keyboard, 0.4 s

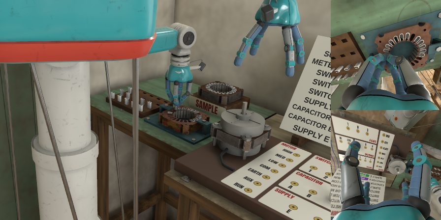R 230 212 779, 0 100 0, -28 0 96, 126, tips 0 -73 123, 72 0 123, 0 72 123, -72 0 123. L 66 467 1153, 1 100 2, 97 -1 -23, 0, tips 0 6 124, 5 0 124, 0 -6 123, -7 0 123. Base. Camera 534, 2 40 92, 100 -6 0

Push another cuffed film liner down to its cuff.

L> f12 s1 thumb 0 -18 -26 index -24 0 -40 middle 0 18 -40 ring 17 0 -37
